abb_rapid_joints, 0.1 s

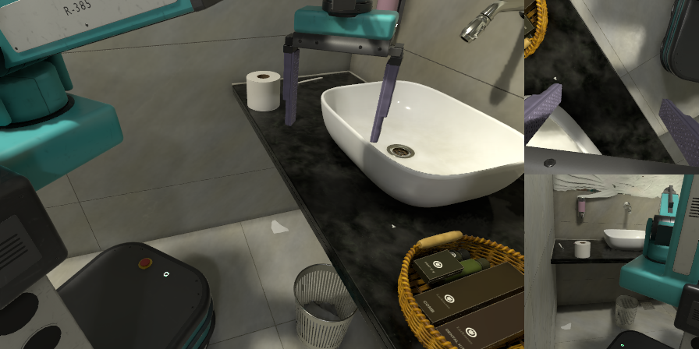R joints 73 105 76 0 -105 -76, 222 -549 956, 0 0 -100, -7 100 0, 128. Torso joints 547. Camera -240 -675 1195, 71 39 -59, 48 -88 -1
MoveAbsJ [72.5,105.3,76.5,-0.1,-105.3,-76.4], vmax, fine, tool0;
g_MoveTo 128.0;
Set_torso [546.7];

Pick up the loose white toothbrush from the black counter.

MoveAbsJ [67.4,105.2,72.7,-0.2,-105.7,-81.7], vmax, fine, tool0;
g_MoveTo 88.0;
